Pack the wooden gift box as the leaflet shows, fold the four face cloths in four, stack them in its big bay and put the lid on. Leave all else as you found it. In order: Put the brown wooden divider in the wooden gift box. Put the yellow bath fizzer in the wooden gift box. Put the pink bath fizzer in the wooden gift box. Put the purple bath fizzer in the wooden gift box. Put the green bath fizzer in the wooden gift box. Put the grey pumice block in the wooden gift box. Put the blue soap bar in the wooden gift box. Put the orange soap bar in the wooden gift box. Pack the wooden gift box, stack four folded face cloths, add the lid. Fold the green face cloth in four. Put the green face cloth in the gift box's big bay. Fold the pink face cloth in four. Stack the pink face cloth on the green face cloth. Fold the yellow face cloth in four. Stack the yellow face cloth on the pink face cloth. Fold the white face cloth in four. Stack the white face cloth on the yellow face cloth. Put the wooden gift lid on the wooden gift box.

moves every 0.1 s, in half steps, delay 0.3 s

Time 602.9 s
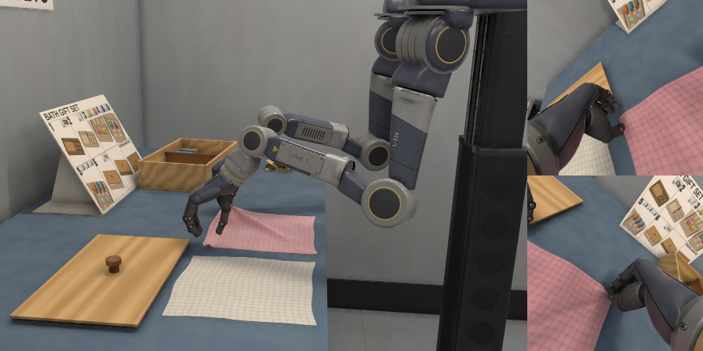C515 R478611594499600495400500508000t514538623i521547625m504546625r487547621l473549609e577582617 L472612540501600502600499492030t514476624i522431626m504432625r487431622l472429609e563581496

L502514500
L504516501
L502516500
L502514500
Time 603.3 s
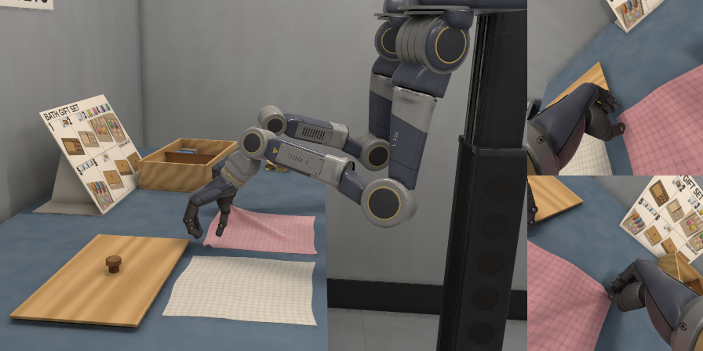C515 R478611594499600495400500508000t514538623i521547625m504546625r487547621l473549609e577582617 L473614541501600502600499492028t515475625i521432626m504432625r487431622l472429609e563581496

L502512500
L502510500
L502508500
hold
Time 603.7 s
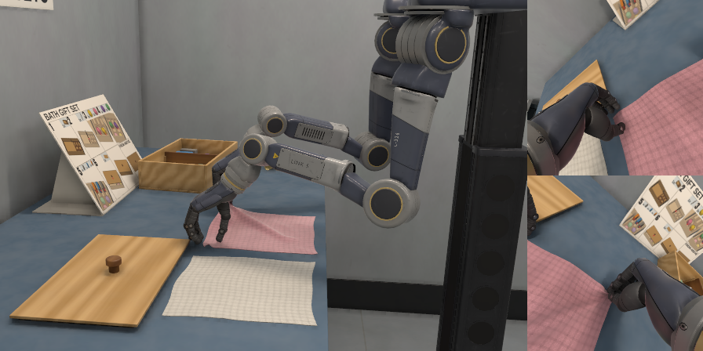C515 R478611594499600495400500508000t514538623i521547625m504546625r487547621l473549609e577582617 L473617541501600502600499492028t515475625i521432626m504432625r487431622l472429609e564581496

hold
hold
hold
hold
L500502500t500494500i500506500m500505500r500505500l500505500
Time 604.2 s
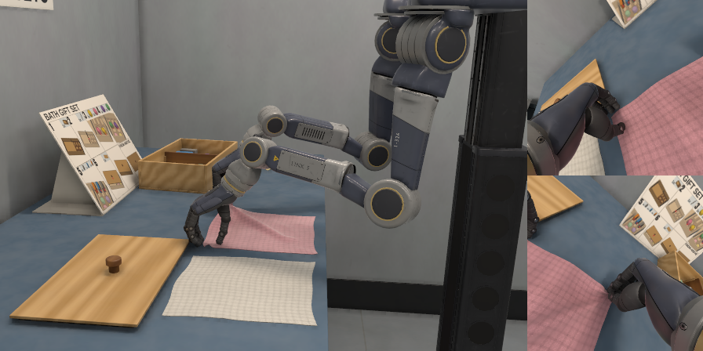C515 R478611594499600495400500508000t514538623i521547625m504546625r487547621l473549609e577582617 L473618541501600502600499492028t515475625i521432626m504432625r487431622l472429609e564581497

L498502500
L496502501i500506500m500505500r500505500l500505500
L494504500t500498499i500506500m500505500r500505500l500505500
L494504499500500502500i500506500m500505500r500505500l500505500
L496504499i500506500m500505500r500505500l500505500
L496504501i500506500m500505500r500505500l500505500
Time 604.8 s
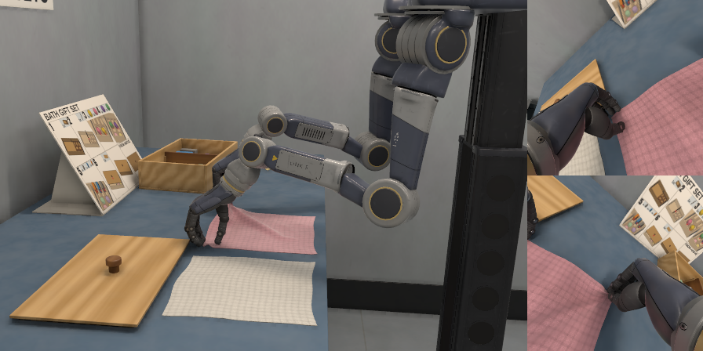C515 R479611594499600495400500508000t514538623i521547625m504546625r487547621l473549609e577582617 L472618541501600502600499492021t515473625i521438626m504437625r487437622l472435609e563581496

L496502501i500507500m500505500r500505500l500505500
L496502501i500507499m500505500r500505500l500505500
Li500508498m500505500r500505500l500505500
L500502500m500505500r500505500l500505500
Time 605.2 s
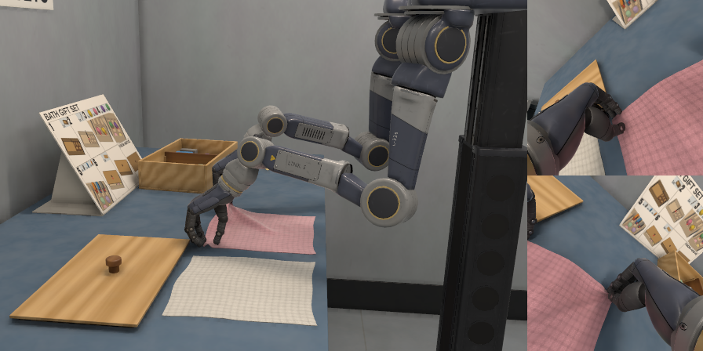C515 R479611594499600495400500508000t514538623i521547625m504546625r487547621l473549609e577582617 L471618541500600502600500492016t515475625i521445626m504443625r487443622l472441609e562581496

L500502500m500505500r500505500l500505500
Lt500496500i500499500m500501500r500505500l500505500
Lt502483496i499506498m500503498
Lt503470490i498513494m501507496
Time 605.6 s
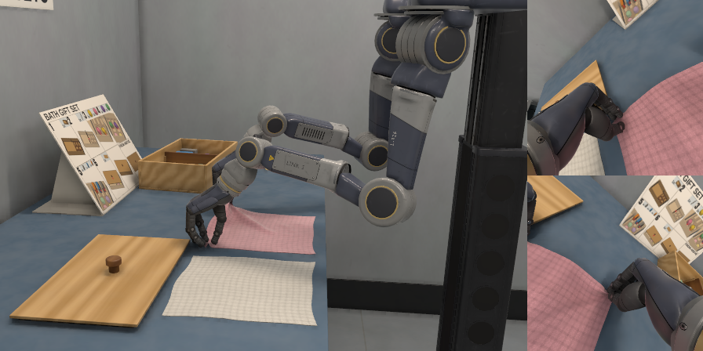C515 R479611594499600495400500508000t514538623i521547625m504546625r487547621l473549609e577582617 L470618541500600502600500492007t515473624i521453625m504449626r487449622l472447609e562580496

Lt504464484i498516491m501510495
hold
Lt504470486i497515492
Lm502510495
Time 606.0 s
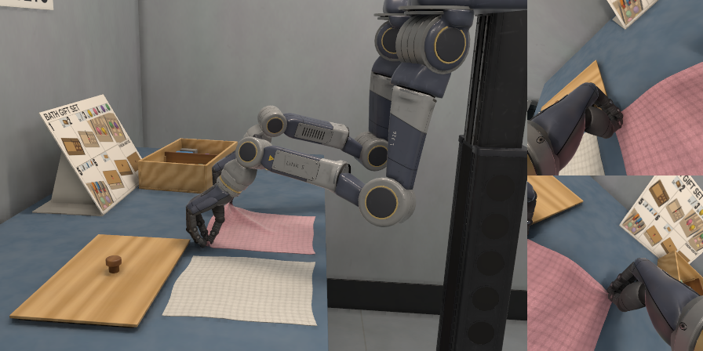C515 R478611594499600495400500508000t514538623i521547625m504546625r487547621l473549609e577582617 L470618541500600502600500492000t515464623i521456624m504452624r487453622l472451609e562580496

Lt505470486
Li497517491m503511495
hold
Lt505471486
hold
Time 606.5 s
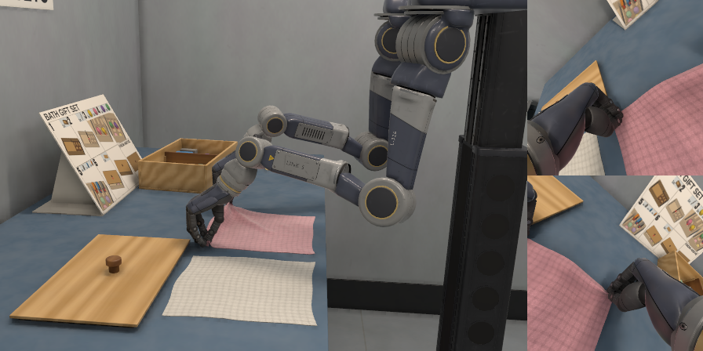C515 R478611594499600495400500508000t514538623i521547625m504546625r487547621l473549609e577582617 L470618541500600502600500492000t515460622i521454624m502452625r487453622l472451609e562580496

hold
L502498499
L504492499t504473486
L507484498
L509480496
L509478498
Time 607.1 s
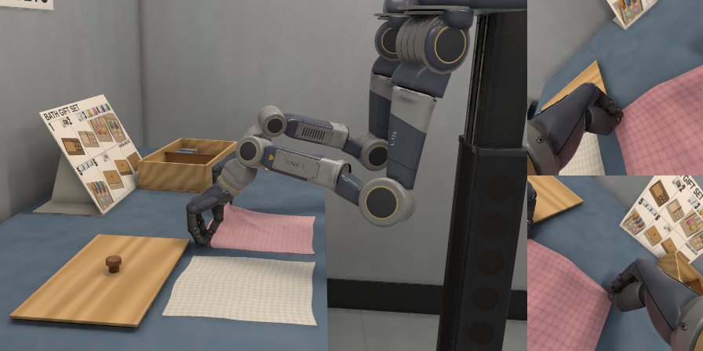C515 R478611594499600495400500508000t514538623i521547625m504546625r487547621l473549609e577582617 L470618541500600502600500492000t514458622i522453625m503455625r487453622l472451609e562580496

L509478498
L506482500
L506488500
hold
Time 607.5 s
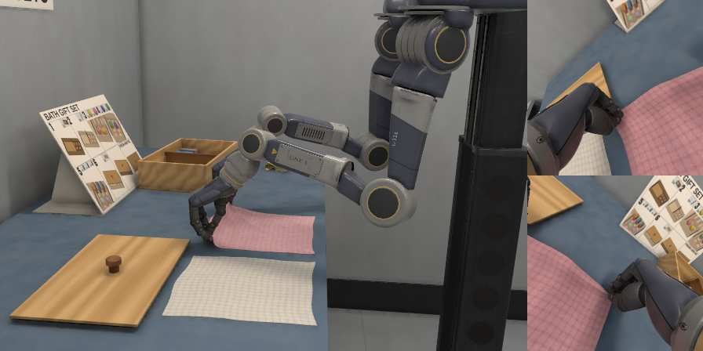C515 R478611594499600495400500508000t514538623i521547625m504546625r487547621l473549609e577582617 L472613541500600502600500492000t514457622i522453625m503455625r487453622l472451609e562581496

hold
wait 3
R504490501501500502500 L504490499
R506478500501500504500 L509478498501500502500
R510466501500500506500 L513466497502500507500
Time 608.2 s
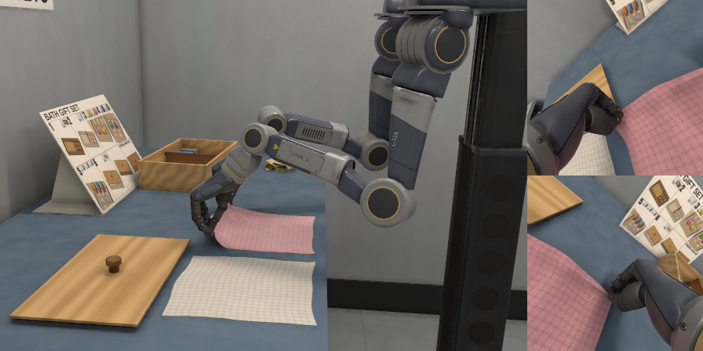C515 R478611594499600495400500508000t514538623i521547625m504546625r487547621l473549609e577582617 L473611541500600502600500492000t514457622i522453625m503455625r487453622l472451609e562581496

R512456501500500506500 L515458498502500507500
R515452500500500506500 L515452498502500507500
R513452499500500508500 L516452496504500507500
R513452499500500508500 L516452496504500507500e507502496
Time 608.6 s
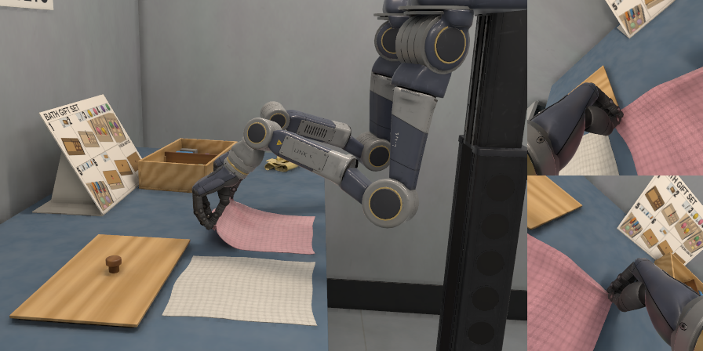C515 R479606594496600496400497508000t514538623i521547625m504546625r487547621l473549609e578582617 L474606540498600503600502492000t514457622i522453625m503455625r487453622l472451609e564581497

R515450500500500508500 L517452498502500509500
R515446500500500508500 L517446498501500511500
R516442500501500511500 L517442498501500511500
R517438498501500513500 L517438498501500511500
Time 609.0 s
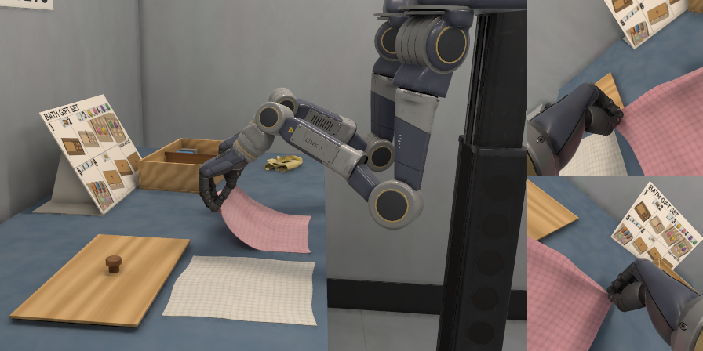C515 R482595594491599496401491509000t514538623i521547625m504546625r487547621l473549609e579582616 L477595540492600506599508492000t514457622i522453625m503455625r487453622l472451609e566581497

R517438498501500513500 L517436498501500513500
R517438498501500513500e487498511 L517436498501500513500
R517438498501500513500 L517438498501500513500
R514438502501500513500 L515440500501500513500
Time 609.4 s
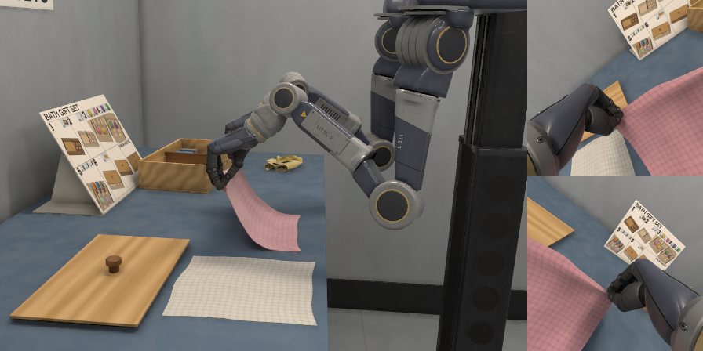C515 R485582594482598496402483509000t514538623i521547625m504546625r487547621l473549609e578582616 L480582540484598507598517492000t514457622i522453625m503455625r487453622l472451609e566582497

R509440498501498513500 L508440500501500513500
R502442499501500513500 L502442500501500513500
R496444501501500511500 L496444501501500513500e454484486
R493444502501500511500 L494444500501500513500
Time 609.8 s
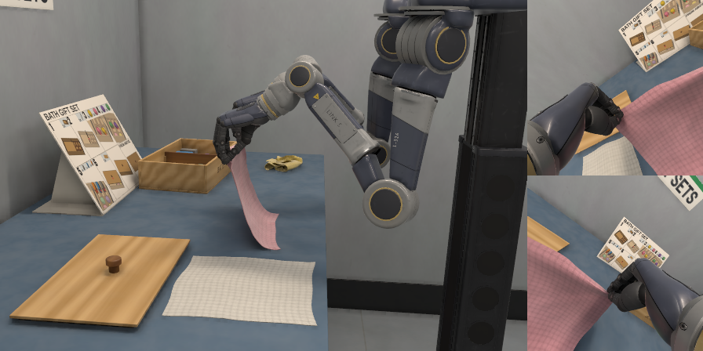C515 R488568594473596497404473509000t514538623i521547625m504546625r487547621l473549609e575582618 L483568539474596507596527492000t514457622i522453625m503455625r487453622l472451609e563581496

R494446500501500513500 L494446499501500511500
R496456499501500511500 L498456500502500509500
R500468500500500506500 L498470500500500508500
R502484500501500504500 L500484500
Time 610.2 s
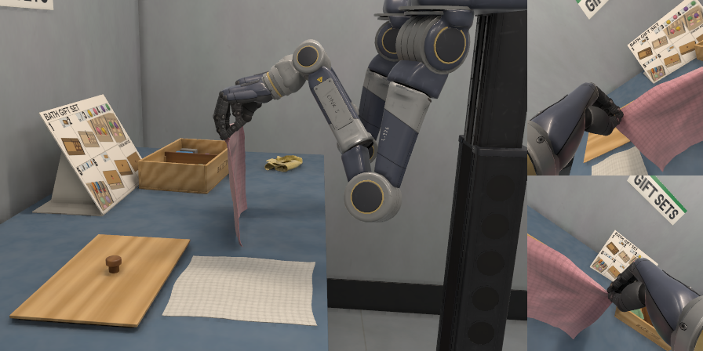C515 R486555594464593498407465508000t514538623i521547625m504546625r487547621l473549609e566579621 L482555540465593508593536492000t514457622i522453625m503455625r487453622l472451609e553578494

hold
hold
hold
hold
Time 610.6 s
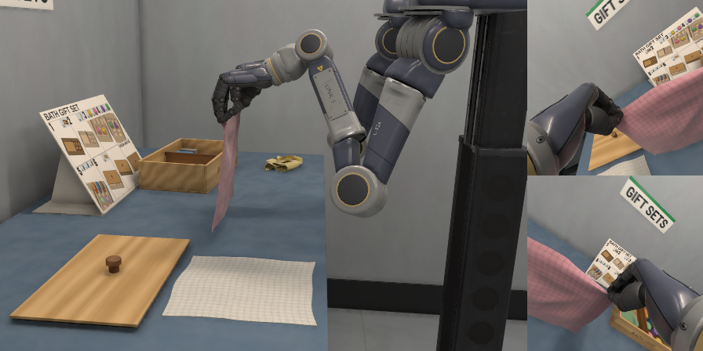C515 R485547594459591498409459508000t514538623i521547625m504546625r487547621l473549609e560577622 L481548540460591508591541492000t514457622i522453625m503455625r487453622l472451609e547575493

hold
hold
hold
hold
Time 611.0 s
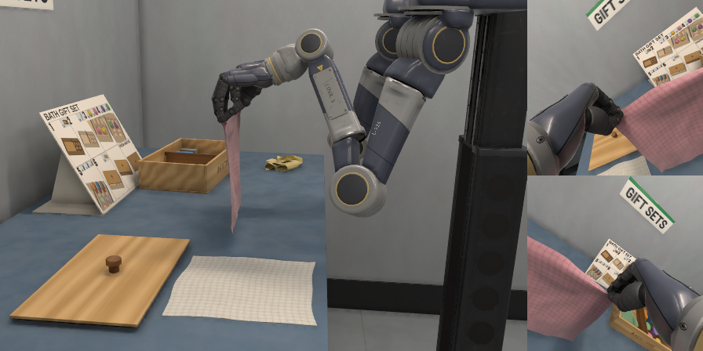C515 R485547594459591498409459508000t514538623i521547625m504546625r487547621l473549609e560577622 L481548540460591508591541492000t514457622i522453625m503455625r487453622l472451609e547575493

hold
hold
hold
hold
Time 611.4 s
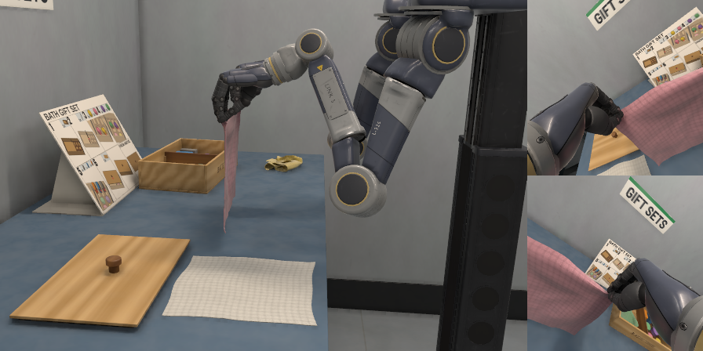C515 R485547594459591498409459508000t514538623i521547625m504546625r487547621l473549609e560577622 L481548540460591508591541492000t514457622i522453625m503455625r487453622l472451609e547575493

hold
hold
hold
hold
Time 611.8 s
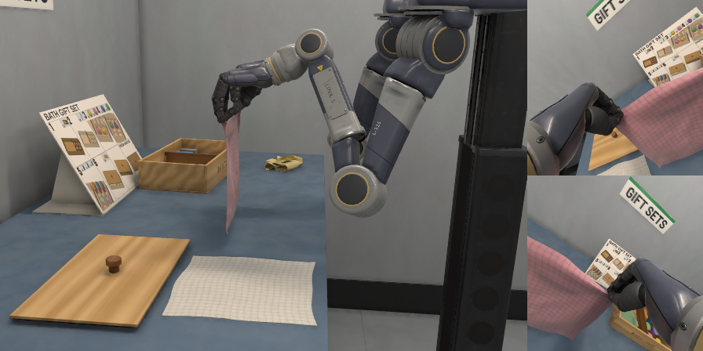C515 R485547594459591498409459508000t514538623i521547625m504546625r487547621l473549609e560577622 L481548540460591508591541492000t514457622i522453625m503455625r487453622l472451609e547575493

hold
hold
hold
hold
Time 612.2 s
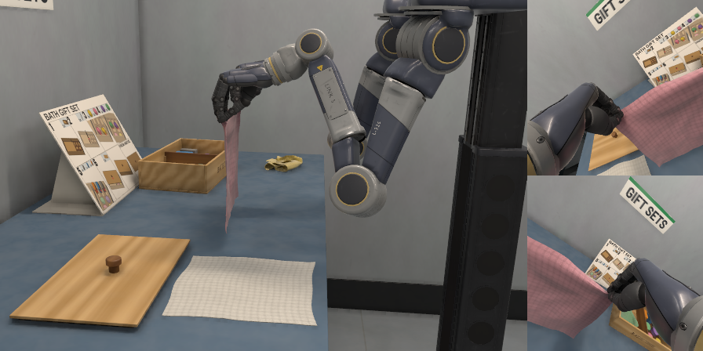C515 R485547594459591498409459508000t514538623i521547625m504546625r487547621l473549609e560577622 L481548540460591508591541492000t514457622i522453625m503455625r487453622l472451609e547575493

hold
hold
hold
hold
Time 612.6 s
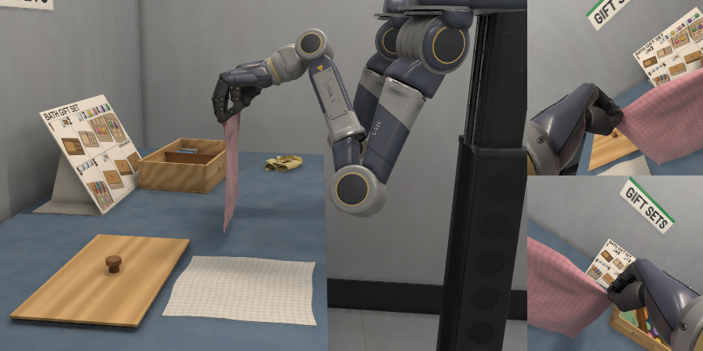C515 R485547594459591498409459508000t514538623i521547625m504546625r487547621l473549609e560577622 L481548540460591508591541492000t514457622i522453625m503455625r487453622l472451609e547575493

hold
hold
hold
hold
